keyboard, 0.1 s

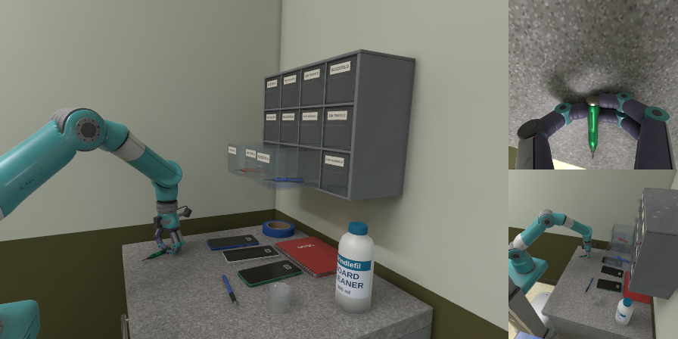R -243 374 818, 0 100 0, 85 0 -52, 7, tips 0 -11 107, 10 11 109, -10 11 109. Camera 372, 0 15 99, 100 -2 0

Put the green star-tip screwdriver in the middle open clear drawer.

> x7
